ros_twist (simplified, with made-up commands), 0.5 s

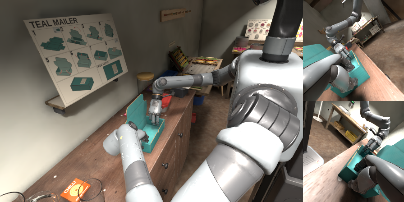R 483 -160 28, -2 7 -100, -14 99 8, 3, tips 17 33 124, 24 54 124, 6 53 122, -14 44 56. L 466 52 42, -1 -31 -95, -1 95 -31, 11, tips 17 -40 121, 25 -68 125, 6 -67 125, -14 -42 57. Base. Camera 155 559 626, 39 -78 -49, -90 -43 -4

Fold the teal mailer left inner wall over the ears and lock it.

right_twist: {linear: {x: 0.000, y: 0.000, z: 0.000}, angular: {x: 0.00, y: 0.00, z: 0.00}}
right_gripper: {position: 0.000}
right_thumb: {thumb_x: 0.000, thumb_y: 0.000, thumb_z: 0.000}
right_index: {index_x: 0.000, index_y: 0.000, index_z: 0.000}
right_middle: {middle_x: 0.000, middle_y: 0.000, middle_z: 0.000}
right_ring: {ring_x: 0.000, ring_y: 0.000, ring_z: 0.000}
left_twist: {linear: {x: -0.001, y: -0.002, z: 0.001}, angular: {x: -0.09, y: -0.01, z: 0.00}}
left_gripper: {position: 0.000}
left_thumb: {thumb_x: 0.000, thumb_y: 0.000, thumb_z: 0.000}
left_index: {index_x: 0.000, index_y: 0.000, index_z: 0.000}
left_middle: {middle_x: 0.000, middle_y: 0.000, middle_z: 0.000}
left_ring: {ring_x: 0.000, ring_y: 0.000, ring_z: 0.000}
cmd_vel: {linear: {x: 0.000, y: 0.000}, angular: {z: 0.000}}
